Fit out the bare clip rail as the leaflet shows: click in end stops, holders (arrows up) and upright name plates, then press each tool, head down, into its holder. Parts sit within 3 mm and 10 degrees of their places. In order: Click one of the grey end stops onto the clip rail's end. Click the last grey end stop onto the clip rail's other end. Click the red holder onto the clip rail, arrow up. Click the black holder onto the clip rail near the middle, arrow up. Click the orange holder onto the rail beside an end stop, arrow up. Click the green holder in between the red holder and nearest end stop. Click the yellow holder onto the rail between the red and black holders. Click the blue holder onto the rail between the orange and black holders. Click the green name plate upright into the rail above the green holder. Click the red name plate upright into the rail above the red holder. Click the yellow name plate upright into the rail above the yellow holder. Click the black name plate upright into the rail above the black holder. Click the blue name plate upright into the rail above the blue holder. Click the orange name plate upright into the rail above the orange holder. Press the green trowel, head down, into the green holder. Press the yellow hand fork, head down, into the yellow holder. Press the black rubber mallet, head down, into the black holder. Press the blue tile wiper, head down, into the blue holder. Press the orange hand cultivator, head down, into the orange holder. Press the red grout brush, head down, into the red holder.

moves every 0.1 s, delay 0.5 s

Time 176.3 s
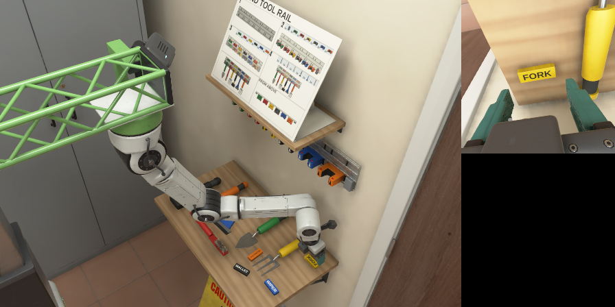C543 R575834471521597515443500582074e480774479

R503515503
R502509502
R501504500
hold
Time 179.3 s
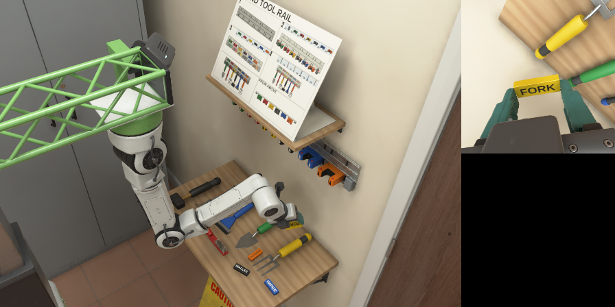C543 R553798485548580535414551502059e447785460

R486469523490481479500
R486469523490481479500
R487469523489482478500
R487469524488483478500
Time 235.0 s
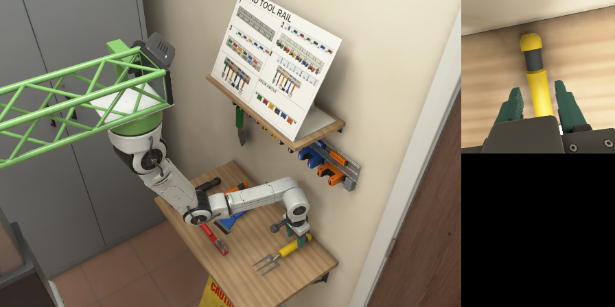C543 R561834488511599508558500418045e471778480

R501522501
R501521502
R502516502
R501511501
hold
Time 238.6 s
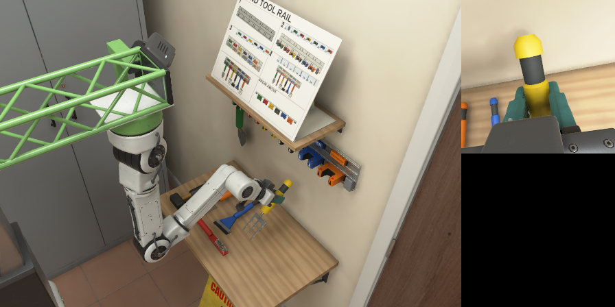C543 R543793508562566542557499418030e436785448

R484470521512500484500
R484469523512499484500
R484468525511499485500
R488470526510500486500
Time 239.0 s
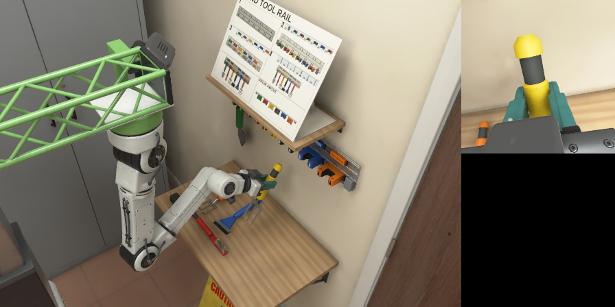C543 R536781516575543551556500417030e428783439

R494474525509500487500
R499478523509500488500e497503527
R504484521507499491500
R509492518504499494500
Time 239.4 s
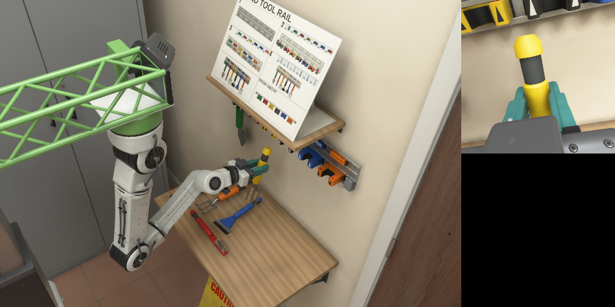C543 R530768525582516556556500417030e421782440

R511496511
hold
hold
hold
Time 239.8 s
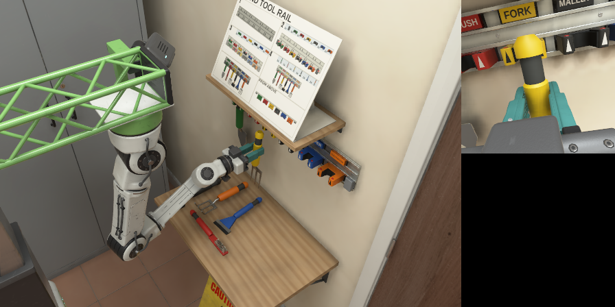C543 R527757535583493556556500417030e418783450

R500499500500500499500
hold
hold
hold
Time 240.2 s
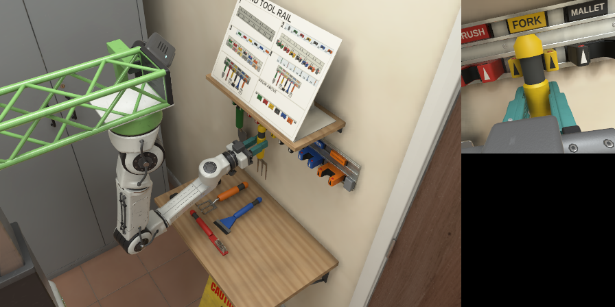C543 R530755541581486556557500418030e421784456

R506500504
R513500509
R517500513
R517500513
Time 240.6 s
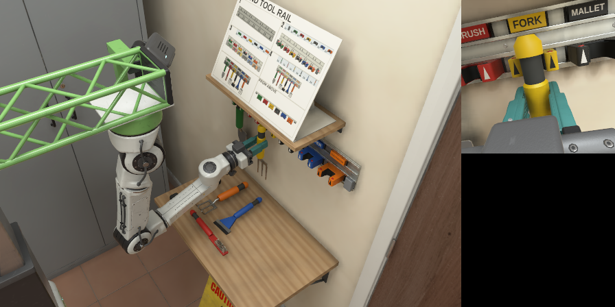C543 R530755541581486556557500418030e421784456

R514500510500500501500
R509500507
R506500505
R506499504
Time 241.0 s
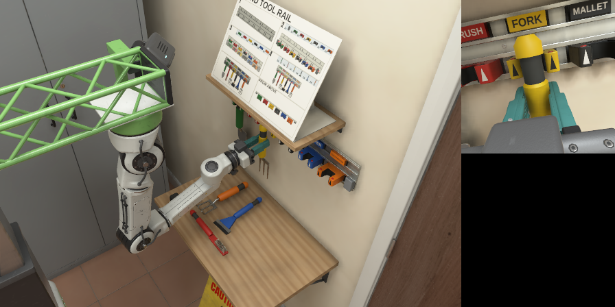C543 R533755542581486556557500418030e424784457

hold
hold
R502499501
R501499500
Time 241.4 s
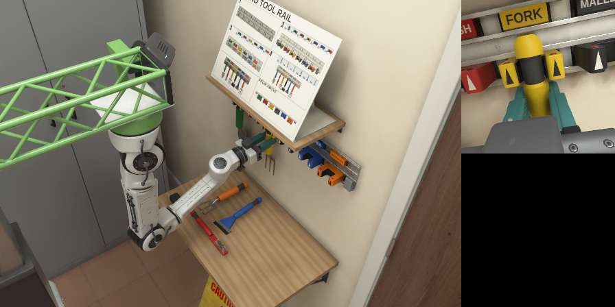C543 R538755547581486556557500418030e431785460

R500499500
hold
hold
R500499501500500499518
hold
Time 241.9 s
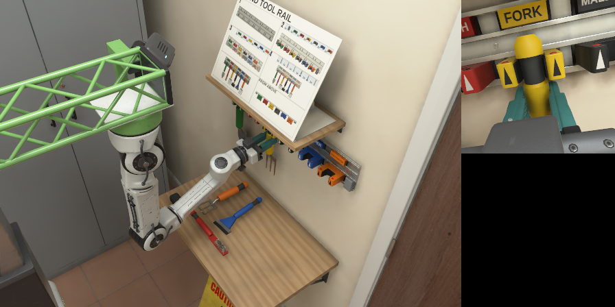C543 R539756547581486556557500418030e432785460

hold
hold
hold
hold
hold
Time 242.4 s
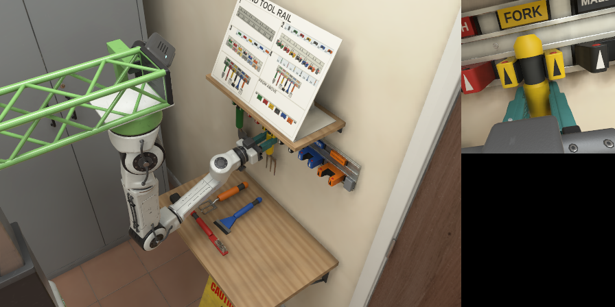C543 R539756547582486556557500418030e432785460

hold
R499500498
R490500492
R480500486500500501500
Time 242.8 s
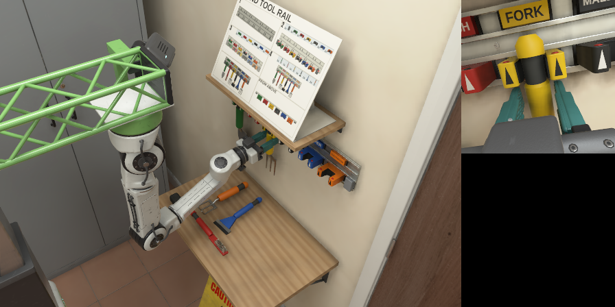C543 R539756547581486556557500418048e432785461

R474503485498500504500
R473508488495500507500
R471513492493500510500
R470520498491500513500
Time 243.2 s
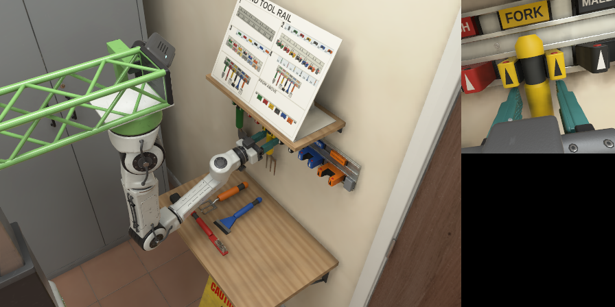C543 R539756547581486556557500418048e432785461

R469526504489500515500e499498483
R470529508488500515500
R472529509488500515500
R473529510488500516500
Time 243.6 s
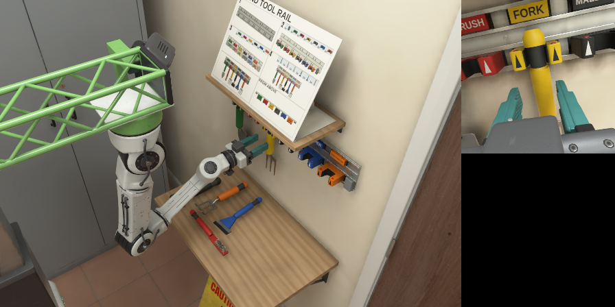C543 R528758541582494557557500418048e422784454

R475529511488500516500
R476528511489500516500
R476528511489500516500
R477528511488500516500
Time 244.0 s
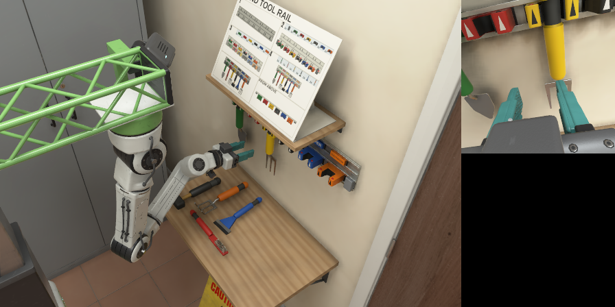C543 R515769543580520556557500418048e420783447

R478529511488500516500
R478529510488500516500
R478529510488500516500
R479528511489500516500
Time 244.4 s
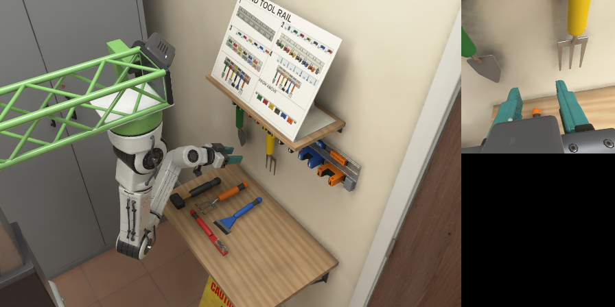C543 R505781548573546551557500418048e423784450

R479529511489500516500
R479529510488499516500
R479529510488499516500
R479530510489500516500
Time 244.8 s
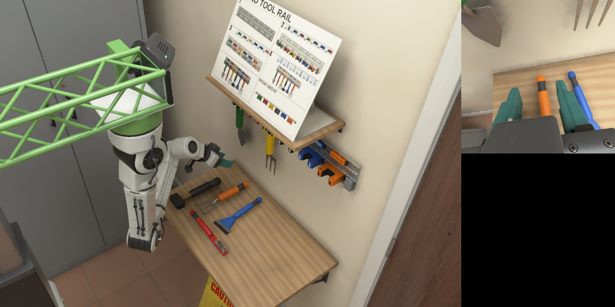C543 R495793553559569541557500418048e430785457

R480531510489500516500
R481533509488500516500
R481534509488500516500
R482536508489500516500
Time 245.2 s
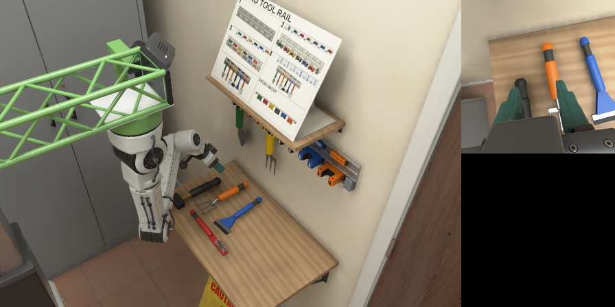C543 R487806557541587528558499418048e438785465

R486535506490500515500
R491529503493500511500
R495520501496500507500
R498509500
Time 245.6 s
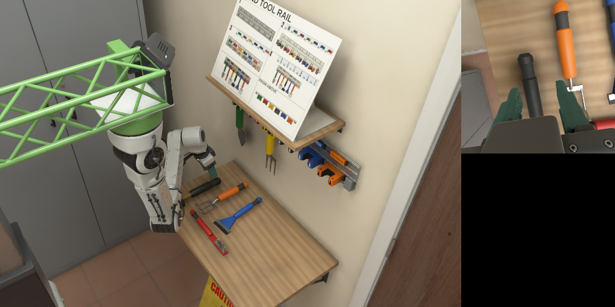C543 R478819562520597513558499418048e445784474

hold
hold
R500500500
hold
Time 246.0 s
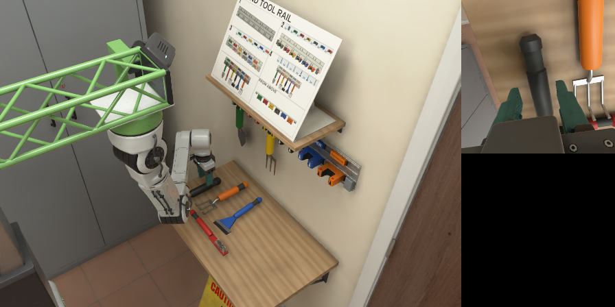C543 R473833564502600501558500418048e451782482

R501506500
R501513500
R501520500
R500522500
R500519500
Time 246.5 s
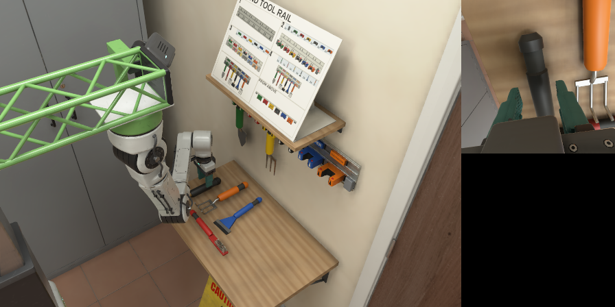C543 R473834564500600500558500418048e452782482

R500513500
R500506500
hold
hold
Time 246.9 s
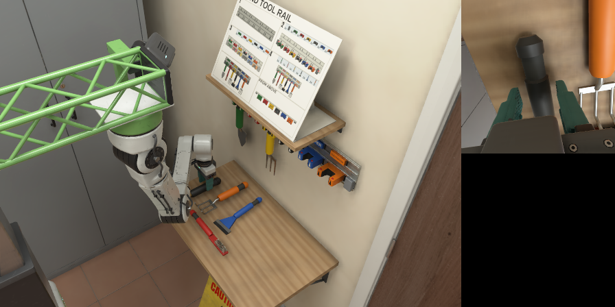C543 R473841564500600500558500418048e452782482

R500500499500499500460
R500500499500499500460
R500500500500500500460
hold
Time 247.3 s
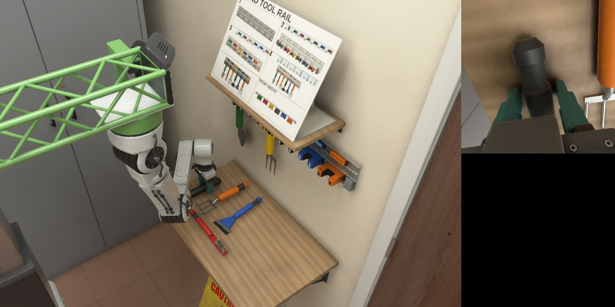C543 R473845564500600500558500418048e452782482

R500499500500500500460
R500499500500500500465
hold
hold
R500496500
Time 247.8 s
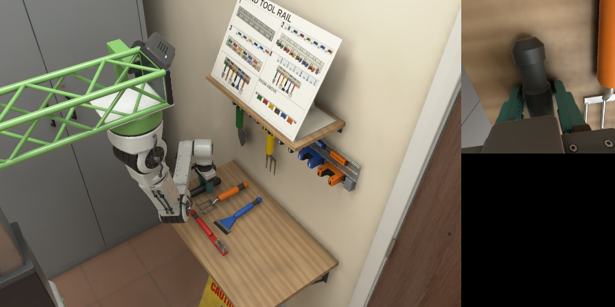C543 R473845564500600500558500419040e452782482

R500487500
R501475498500500500500
R505460495
R510451490501500498500
R516451485505500492500
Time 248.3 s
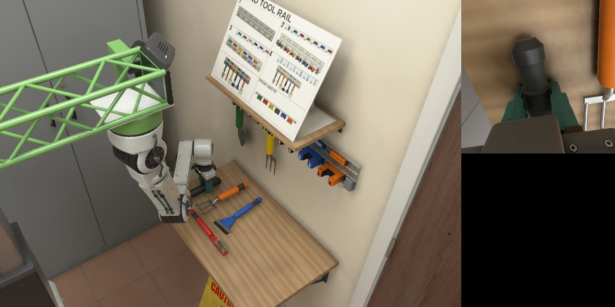C543 R473845564500600500558500419034e452782482

R520455482509500487500
R523459480511500485500
R524462481511500485500
R524465481511501485500
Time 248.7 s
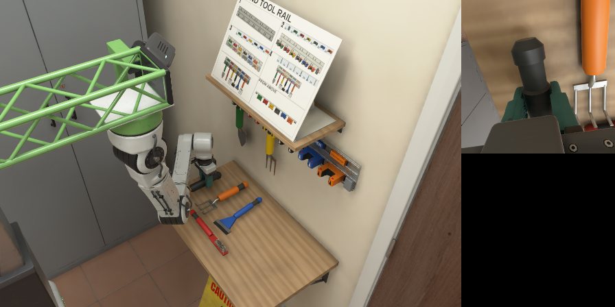C543 R475833563501600501558500419034e451782481

R525466480511501485500
R525467480511500485500
R525468480511500485500
R524469481511500485500
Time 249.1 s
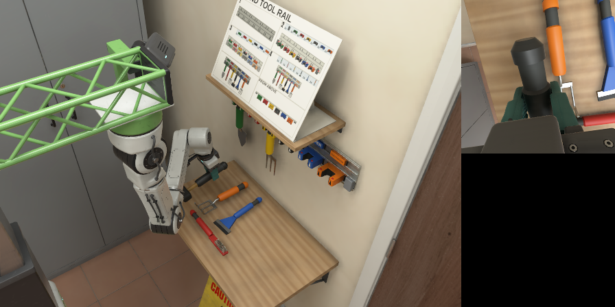C543 R483815555519597515559500419034e445785473

R525469481511500484500
R525469480511500484500
R525470480511500485500
R525470480511501485500
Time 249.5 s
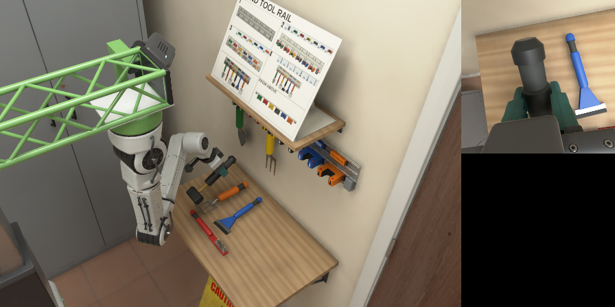C543 R493801547540587529559500419034e436786463

R526470481511501485500
R526470481511500485500
R527470480511500485500
R528470480511500485500
